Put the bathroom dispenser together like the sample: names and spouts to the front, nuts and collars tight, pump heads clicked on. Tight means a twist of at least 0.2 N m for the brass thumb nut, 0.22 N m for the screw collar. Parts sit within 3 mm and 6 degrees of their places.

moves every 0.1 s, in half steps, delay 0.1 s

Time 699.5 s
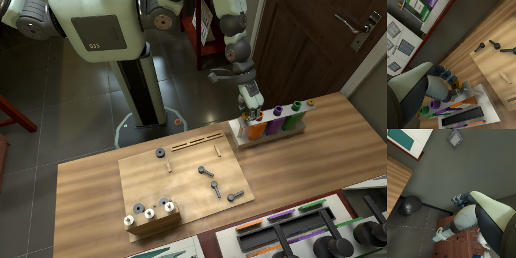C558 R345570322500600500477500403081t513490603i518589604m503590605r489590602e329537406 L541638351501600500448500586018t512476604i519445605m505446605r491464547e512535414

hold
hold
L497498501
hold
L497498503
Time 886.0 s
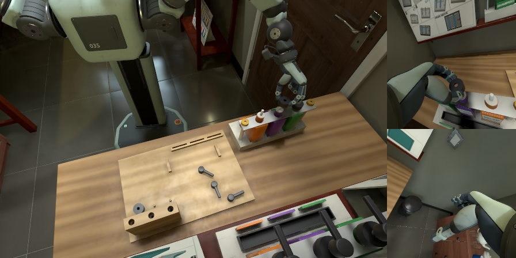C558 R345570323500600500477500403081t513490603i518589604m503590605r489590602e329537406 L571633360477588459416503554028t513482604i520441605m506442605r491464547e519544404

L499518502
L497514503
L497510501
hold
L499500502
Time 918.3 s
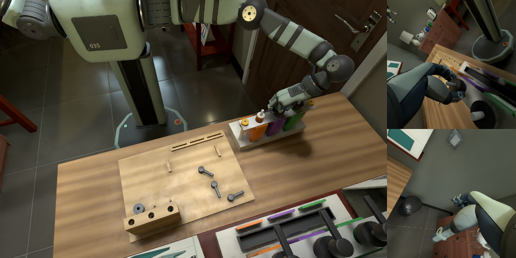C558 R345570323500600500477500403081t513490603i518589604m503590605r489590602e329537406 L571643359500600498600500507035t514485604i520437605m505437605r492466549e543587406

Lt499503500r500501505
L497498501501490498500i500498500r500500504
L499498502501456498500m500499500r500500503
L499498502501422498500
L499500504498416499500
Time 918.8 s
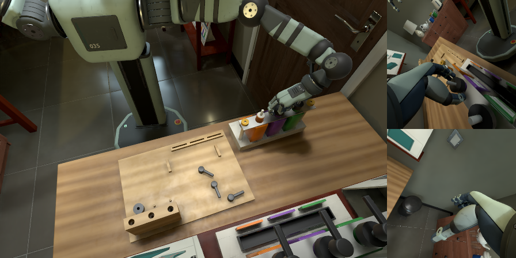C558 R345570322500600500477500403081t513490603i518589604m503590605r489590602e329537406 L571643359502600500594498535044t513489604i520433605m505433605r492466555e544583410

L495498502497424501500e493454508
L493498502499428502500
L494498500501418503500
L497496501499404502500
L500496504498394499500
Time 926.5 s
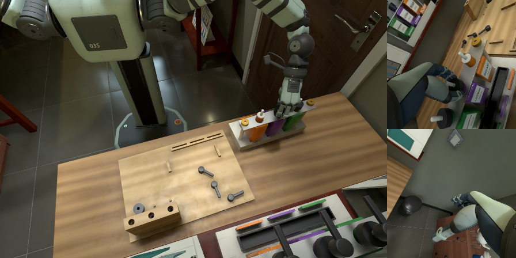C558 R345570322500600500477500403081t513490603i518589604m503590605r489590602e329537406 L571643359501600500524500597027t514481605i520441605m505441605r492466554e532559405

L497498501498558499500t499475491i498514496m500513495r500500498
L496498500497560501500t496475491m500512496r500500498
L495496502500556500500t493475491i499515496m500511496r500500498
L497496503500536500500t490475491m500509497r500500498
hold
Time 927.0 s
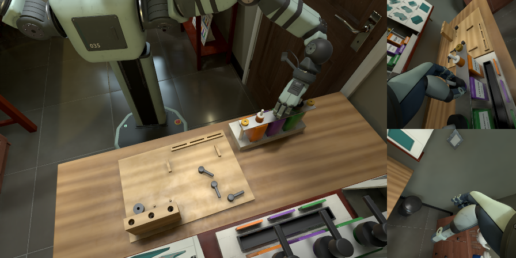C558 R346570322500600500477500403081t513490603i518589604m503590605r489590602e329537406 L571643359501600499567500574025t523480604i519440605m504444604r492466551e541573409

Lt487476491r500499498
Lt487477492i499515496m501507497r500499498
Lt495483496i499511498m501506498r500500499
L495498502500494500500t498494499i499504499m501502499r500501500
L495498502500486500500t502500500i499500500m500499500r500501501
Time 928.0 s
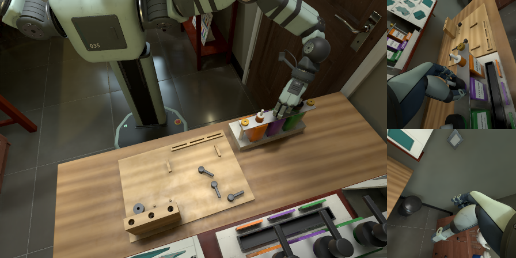C558 R345570323500600500477500403081t513490603i518589604m503590605r489590602e329537406 L571643359500600499546500589030t520483605i520439605m504442605r492466550e534562405

Lt494498500i500501500m501500500
L499498502500500500500t500488498i500503499m500506498r500500501
Lt503478494i499507498m499510496r500500498
L499498502500504500500t504473491i499512497m499513495
L499498502500508500500r500500497
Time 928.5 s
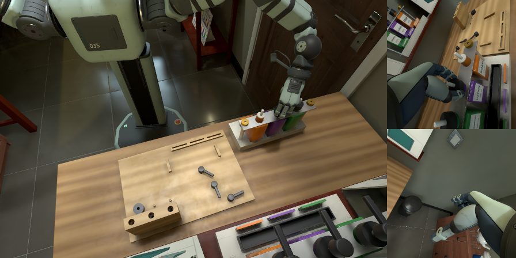C558 R345570322500600500477500403081t513490603i518589604m503590605r489590602e329537406 L571643359500600500535500594027t515481605i520441605m505441605r492466555e533561405

L497498501498520499500t503475491i498513496m500515494
L497498501498532499500r500500498
L497498501500540500500m500514495r500500498
L499498502500540500500t500476492m500512495r500500498
L499496504500524500500t497477493i499512497m500510496r500500498
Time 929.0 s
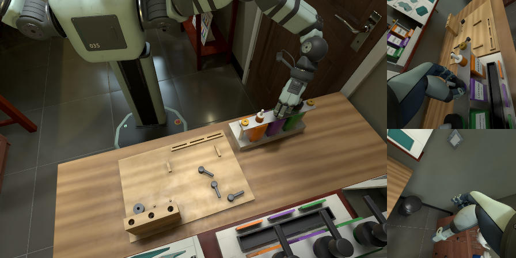C558 R345570323500600500477500403081t513490603i518589604m503590605r489590602e329537406 L571643359500600499557500582025t522480604i519441605m504444605r492466551e539569408

Lt495478494r500499498
L495496502501502498500t493479494m501508497r500499498
Lt493480494i500511497
Lt492481494m501507497r500499499
Lt492482495i500510498r500499499
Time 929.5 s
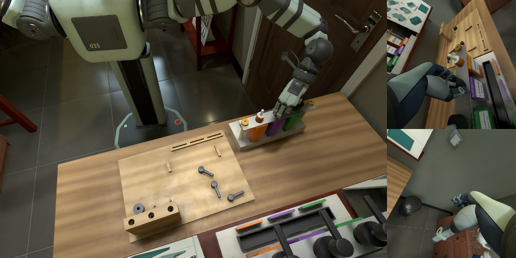C558 R345570322500600500477500403081t513490603i518589604m503590605r489590602e329537406 L571643359501600500562500578025t523480604i519441605m504444605r492465548e539570408

Lm500507498r500499499
hold
L496496505t492482495
Lt492482495
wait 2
L497496503500496500500t496491498i500505499m501504499
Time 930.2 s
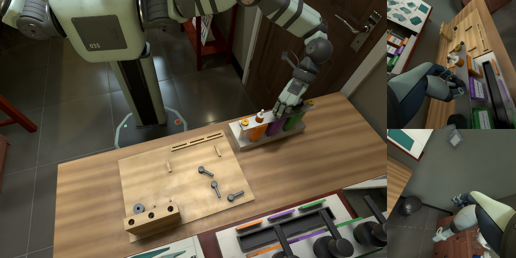C558 R345570322500600500477500403081t513490603i518589604m503590605r489590602e329537406 L571643359501600499562500578025t521480604i520441605m503443605r492464547e539570408

L497496503500490500500t501500500i500500501m500501500
L497496503500486500500t500501500i500499500m500499500
L497498503500486500500
L497498503500488500500t499500500i500499500m500499500
L499498504500490500500t500501500i500499500m500499500
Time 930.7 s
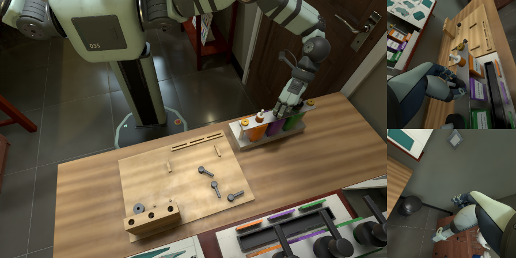C558 R345570322500600500477500403081t513490603i518589604m503590605r489590602e329537406 L571643359501600499554500584029t521482605i520439606m503441606r492464547e537566407

Lt500505500i500495500m500495500
Lt496508500i500493499m501490499r500501504
Lt494506500
Lt493504500i500497500m502496500r500500505
Lt495501500r500501505
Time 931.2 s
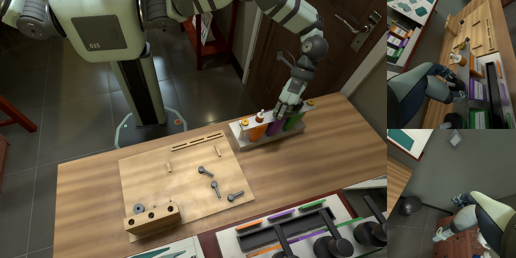C558 R345570323500600500477500403081t513490603i518589604m503590605r489590602e329537406 L571643359501600500551500586044t517488605i520432605m504432605r492465550e537566407

hold
L497498501r500501503
L498498499t499500500
hold
L497498501
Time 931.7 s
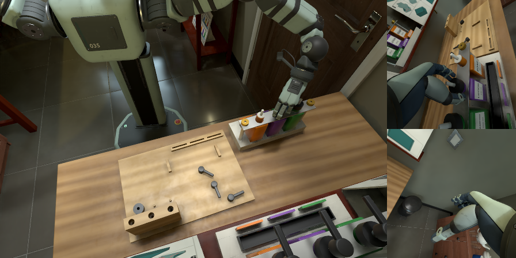C558 R345570323500600500477500403081t513490603i518589604m503590605r489590602e329537406 L571643359501600500551500586044t513489605i520432606m505432605r492466555e537566407

hold
hold
L497478501
L494456500t500502500i500498500m500498500
L479436492
L460428480500502500500m500498500
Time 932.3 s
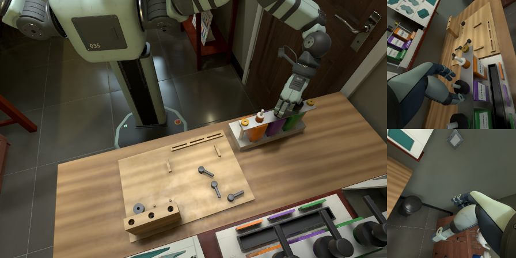C558 R345570322500600500477500403081t513490603i518589604m503590605r489590602e329537406 L570638359501600499551500586046t513490605i520431606m505431605r492466555e536564407

L436442465
L415466452500504500500
L403486446500506500500
L400494442
L401498445500504500500
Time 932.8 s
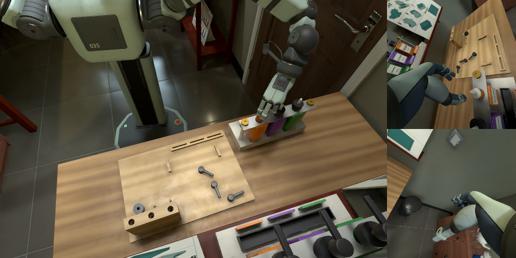C558 R345570322500600500477500403081t513490603i518589604m503590605r489590602e329537406 L549627346501600499554500584048t513491605i520430606m505430605r492466555e519549397

L400498447500506500500
L401498445500506500500
L401500445500504500500
L402502443500504500500
L401506445499506502500
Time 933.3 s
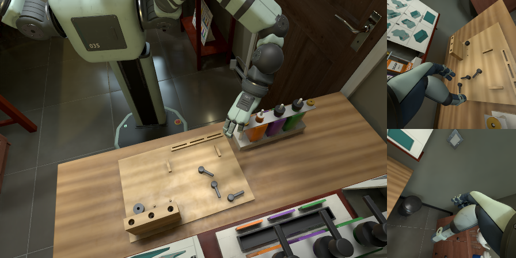C558 R345570322500600500477500403081t513490603i518589604m503590605r489590602e329537406 L523628331501600500558500582048t513491605i520430606m505430605r492466555e501544387

L405516446
L409526448498504499500
L411538448498504499500
L414548452500504500500
L415554452500504500500
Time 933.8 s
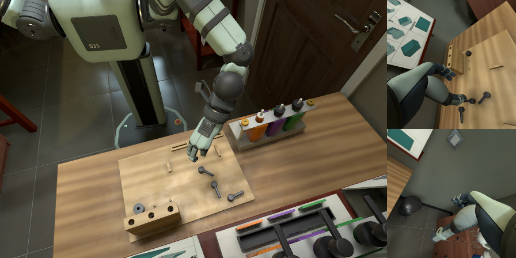C558 R345570323500600500477500403081t513490603i518589604m503590605r489590602e329537406 L499636317501600500561500579048t513491605i520430606m505430605r492466555e488548378

L417554453498506499500
L415554452
L415556452500504500500
L417556453500504500500
L418554451497504501500
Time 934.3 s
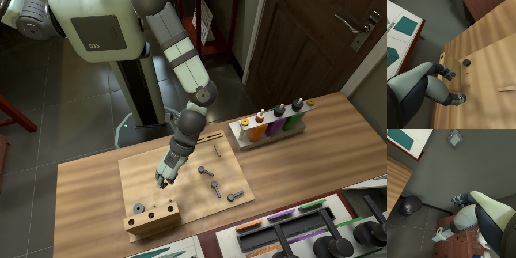C558 R345570322500600500477500403081t513490603i518589604m503590605r489590602e329537406 L477651303501600500564499577048t513491605i520430606m505430605r492466555e478559368

L418554451497504501500
L419554454498504499500
L426552459500504500500
L435548464
L452540473498502499500
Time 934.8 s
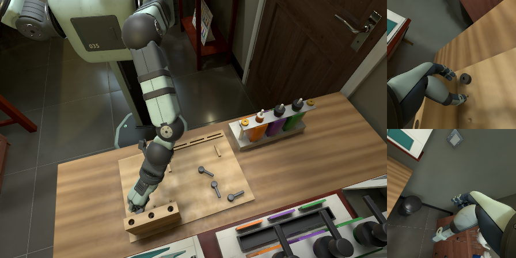C558 R345570322500600500477500403081t513490603i518589604m503590605r489590602e329537406 L456665291501600500567500574048t513491605i520430606m505430605r492466555e471575361

L470530484498502499500
L486518492
L494510498
L499504502
hold
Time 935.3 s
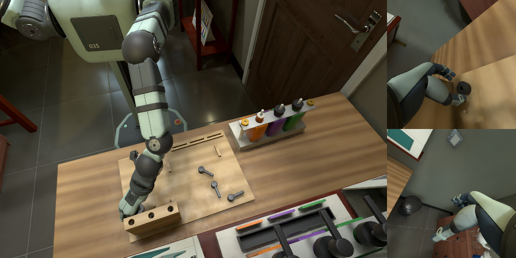C558 R345570322500600500477500403081t513490603i518589604m503590605r489590602e329537406 L452670288501600499568500574048t513491605i520430606m505430605r492466555e469580360

hold
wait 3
L505498504
hold
hold
hold
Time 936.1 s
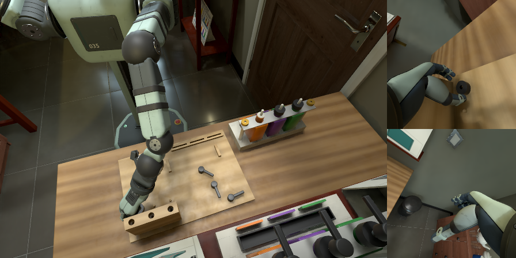C558 R345570322500600500477500403081t513490603i518589604m503590605r489590602e329537406 L452670289501600499568500574048t513491605i520430606m505430605r492466555e469580360

L504510501t500498500i500503500m500503500
L506522502t500496500i499501500m500502500
L506528502t500499500
L503524503t500497500i500503500m500503500
L501518503t500494500i500507500m500507500
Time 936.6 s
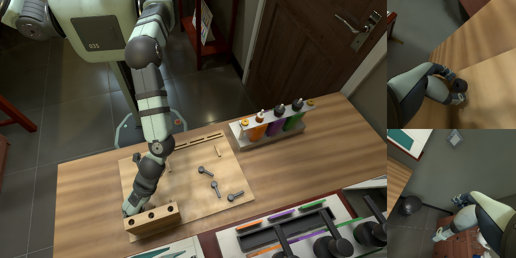C558 R345570322500600500477500403081t513490603i518589604m503590605r489590602e329537406 L453675289501600499568500574044t513489605i520432606m505432605r492466555e470583359

L501510503t500491500i500510500m500507500
Lt500496500i500506500m500505500
Lt500496500i500505500m500505500
L501500503t500498499i500503499m500501499
Lt500493499i500504499m500502499r500500499
Lt501489497i499506498m500504498r500500497
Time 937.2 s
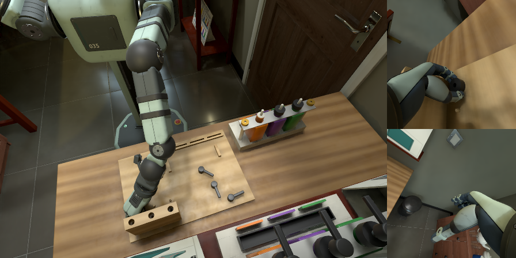C558 R345570322500600500477500403081t513490603i518589604m503590605r489590602e329537406 L453677289501600499568500574030t513482605i520441605m505440605r492466555e470586359

Lt501488498
Li499507499m500505499
Lt501489498r500500498
Lr500500498
Lr500500498
hold
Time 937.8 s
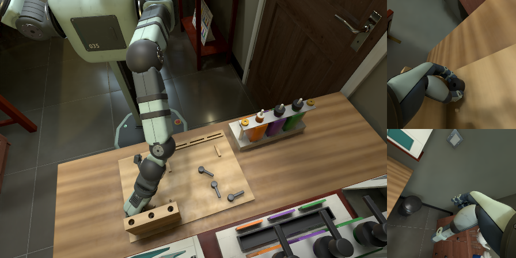C558 R345570322500600500477500403081t513490603i518589604m503590605r489590602e329537406 L453677289501600499568500574028t513481604i520441606m505441605r492466551e470586359

L501496503r500500498
L501478503
L504458506
L518442520499490502500r500499498
L532436538499478502500e481422523
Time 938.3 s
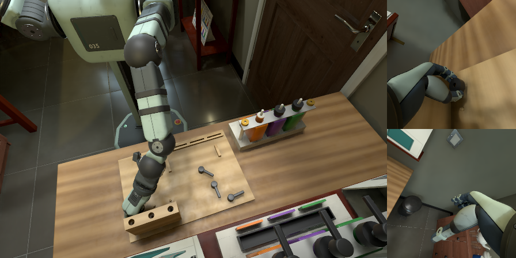C558 R345570322500600500477500403081t513490603i518589604m503590605r489590602e329537406 L453671289501600499567500574028t513481604i520441606m505441605r492466549e470582360

L552444559500464500500
L568456573500456500500
L576464581500450500500r500499499e501420541
L578468581500448500500e514426542
L577468583502448501500
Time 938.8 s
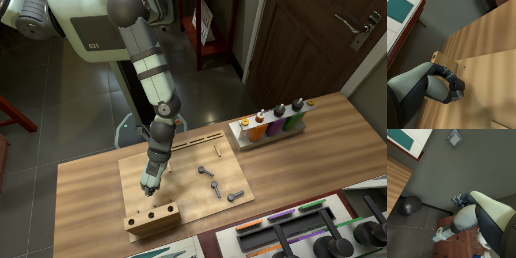C558 R345570323500600500477500403081t513490603i518589604m503590605r489590602e329537406 L471658308500600498531502595028t513481604i520441606m505441605r492464547e467556371

L578466581502450501500
L584466571503450499500
L593466559501448498500
L596466552500448500500
L599466549500448500500
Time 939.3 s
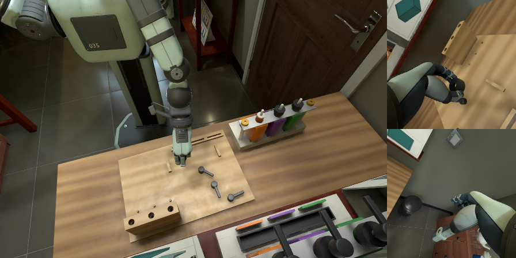C558 R345570323500600500477500403081t513490603i518589604m503590605r489590602e329537406 L493650325500600499486501599028t513481604i520441606m505441605r492464546e469544380

L601466550502448501500
L600466551502448501500
L598466551500448500500
L599466549501448498500
L599466549501448498500e502494507
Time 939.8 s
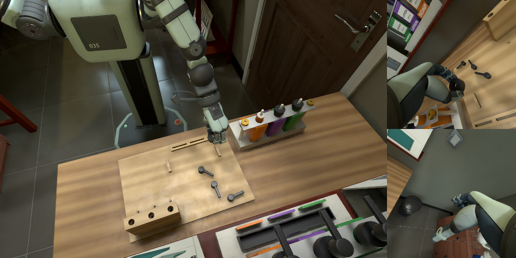C558 R345570323500600500477500403081t513490603i518589604m503590605r489590602e329537406 L516642336500600499446501584028t513481604i520441606m505441605r492464546e473539386

L597466548500450500500e503498503
L599466549500448500500
L597466548501448498500
L590468545501454498500
L577472540500460500500
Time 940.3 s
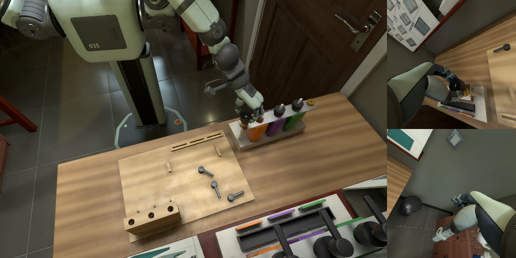C558 R345570322500600500477500403081t513490603i518589604m503590605r489590602e329537406 L542633348500600500414500551028t513481604i520441606m505441605r492464546e477537388

L557482530500470500500
L539490521501478498500
L522498510501488498500
L510500506
L505504504500498500500
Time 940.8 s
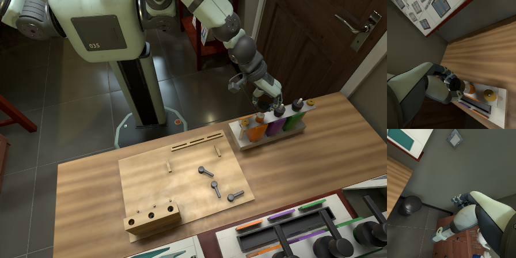C558 R345570322500600500477500403081t513490603i518589604m503590605r489590602e329537406 L554630354501600500405501532028t513481604i520441606m505441605r492464546e482537389

L502504505
L501504503
Lt502489498i499507498
hold
hold
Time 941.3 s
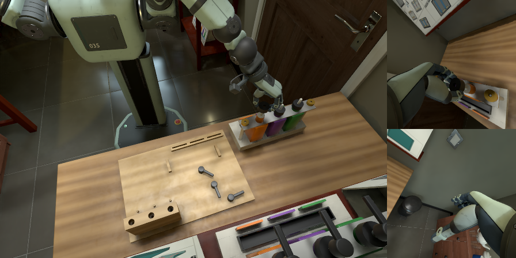C558 R345570322500600500477500403081t513490603i518589604m503590605r489590602e329537406 L554631354500600500405500531028t513481605i520441605m505441605r492464546e482538388

hold
hold
L499498502
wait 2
L501516503497500501500
L503530503
L503532503
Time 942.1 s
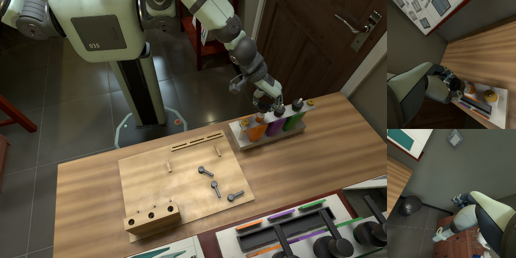C558 R345570323500600500477500403081t513490603i518589604m503590605r489590602e329537406 L554633354500600499405500531028t513481605i520441605m505441605r492464546e484539387

L502520501
L500512500
L499510502
hold
hold
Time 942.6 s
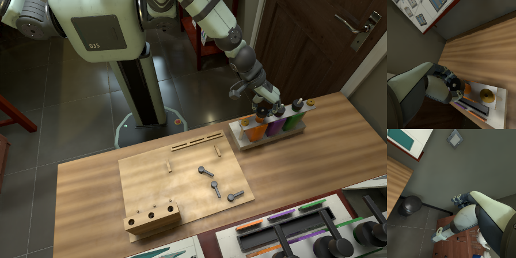C558 R345570322500600500477500403081t513490603i518589604m503590605r489590602e329537406 L554638354500600499405500531028t513481605i520441605m505441605r492464546e485541385

hold
L499504502
L497510501
L497514501
L497514501503506499500
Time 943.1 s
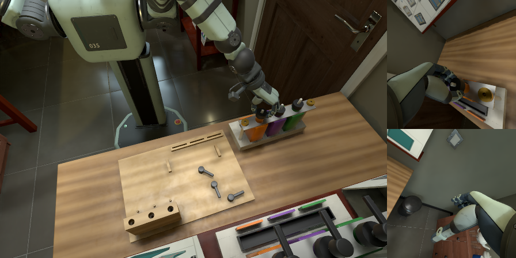C558 R345570323500600500477500403081t513490603i518589604m503590605r489590602e329537406 L554640354500600499405500531028t513481605i520441605m505441605r492464546e486541384

L499510502502542501500
L499504502502584501500
L499504504499606502500
L499504504499610502500
L499502502499612502500
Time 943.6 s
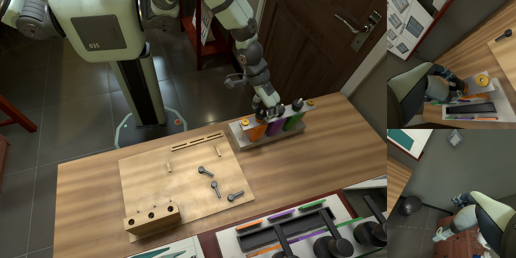C558 R345570323500600500477500403081t513490603i518589604m503590605r489590602e329537406 L554641354500600500445500584028t514481605i520441605m505441605r492464546e503539395

L499502502500616500500t499489497
L499502502498616499500
L499500502497616501500
L499500504499618502500
L499500504500618500500
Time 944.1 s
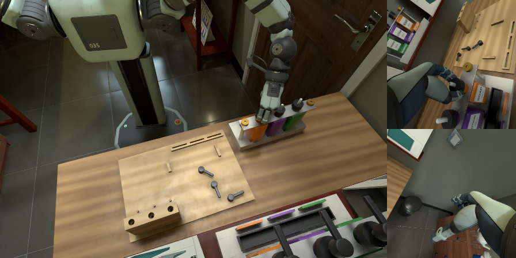C558 R345570323500600500477500403081t513490603i518589604m503590605r489590602e329537406 L554641354500600499534500594028t513481604i520441605m505441605r492464546e521548402

L499500504500612500500
L499500504500604500500
L499500504500600500500t500494499i500503499m500502499e552594509
L500500504499598497500t500499500i500499500m500499500
L500498504498578499500t500501500
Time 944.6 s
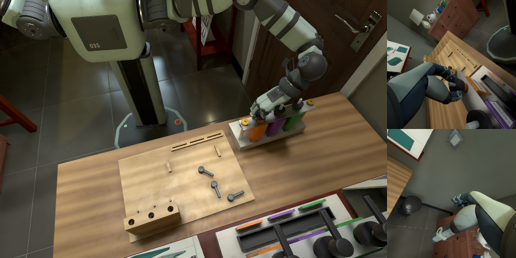C558 R345570323500600500477500403081t513490603i518589604m503590605r489590602e329537406 L554641354501600499599499517029t513482604i520441605m505440605r492464546e539574403

L500498504500514500500i500499500m500499500
L497498503502450501500t500501500m500499500
L493498502500416500500t500501500i500499500m500499500
L493496502499406502500t500505500i500495500m500495500
L497494501500398500500t500506500i500493500m500494500r500501504e445408492
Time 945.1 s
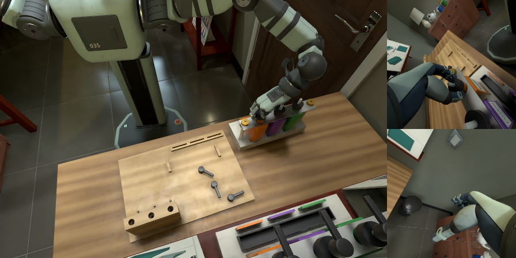C558 R345570323500600500477500403081t513490603i518589604m503590605r489590602e329537406 L554641354500600499587500550034t513485604i520438605m505438605r492464546e534565401

L500498500500392500500
L501498503499386497500r500501504
L500500504499384497500r500501505
L499498504501386498500
L497500501500386500500t499500500r500501504
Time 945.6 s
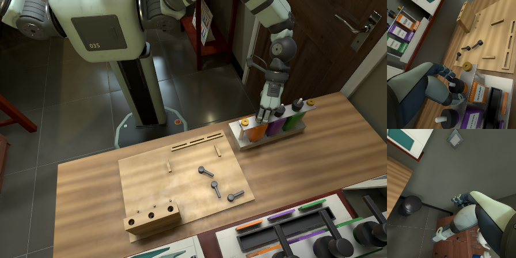C558 R345570323500600500477500403081t513490603i518589604m503590605r489590602e329537406 L554641354500600500503500600044t513489604i520432605m505433605r492466553e517545400

L498500499500388500500t499497500i500502500m500502500r500500502
L497500501501390498500t500493500i500506500m500506500
L497500501501390498500t500490500i500509500m500509500
L497500501499390497500t500495500i500505500m500505500
L498500499498406499500t500496500r500500499
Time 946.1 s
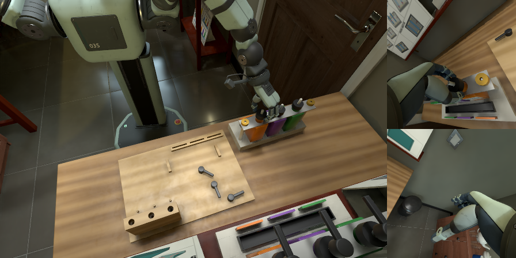C558 R345570322500600500477500403081t513490603i518589604m503590605r489590602e329537406 L554641354500600500417500556030t512482604i520439605m505439605r492466555e492540387

L498500499500478500500t501493499i499502500m500502499r500500498
L500502500500558500500t502490498i499503499m500504498r500500497
L502502505499600502500t502493498m500503498
L503500503499610502500t500493499i500505499m500506499r500500498e601502556
L502500501500612500500t499492498i500506499r500500498
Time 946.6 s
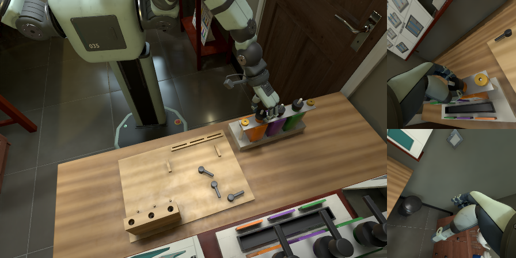C558 R345569323500600500477500403081t513490603i518589604m503590605r489590602e329537406 L554641354500600500446500584029t514480604i520439605m505439605r492466552e503540394

L499498497500614500500t498491498m500506499r500500498
L498498499500616500500t499490498r500500498
L499498502498616499500t499489498r500500498
L499498502497616501500t499491499m500504499r500500498
L499498502499616502500t499493499i499503500r500499498
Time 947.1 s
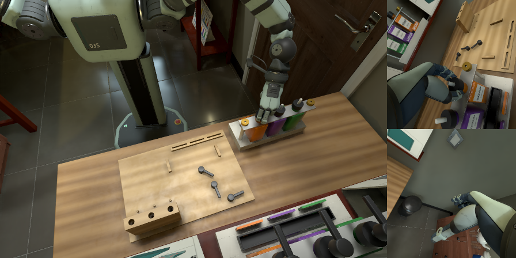C558 R345570322500600500477500403081t513490603i518589604m503590605r489590602e329537406 L554641354501600499534500594028t513481604i520440605m505440605r492466549e521548400

L497498503500610500500t499492498
L497500503500604500500t499491498i500504500
L499500504501600498500t500495499i500502499m500502499e553592512
L502498505501598498500t500499500i500499500m500499500r500501501e535574509
L499496504500586500500t500501500
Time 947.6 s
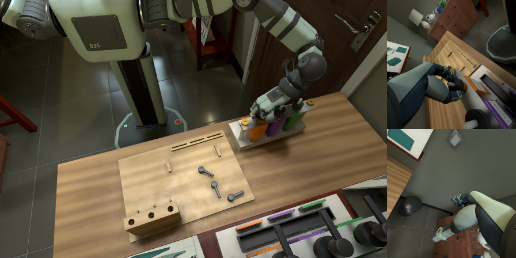C558 R345570322500600500477500403081t513490603i518589604m503590605r489590602e329537406 L554642354501600499597499525029t513482604i520440605m505440605r492465548e537570402

L497496503499552502500i500499500m500499500
L497496503500518500500t499501500i500499500m500499500
Lt500501500i500499500m500498500
Lt500505500i500495500m500495500
Lt500506500i500494500m500494500r500500503
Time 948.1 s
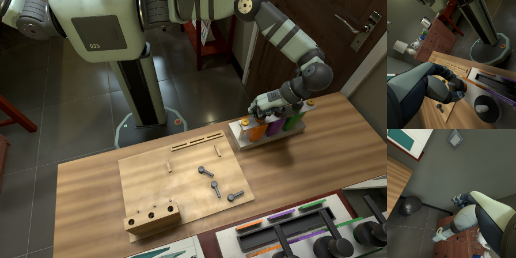C558 R345570323500600500477500403081t513490603i518589604m503590605r489590602e329537406 L554641354501600498600499493035t513484605i520437605m505437605r492466549e539577402

Lr500500504
L496498500i500498500r500500505
L494498500r500500504
hold
hold
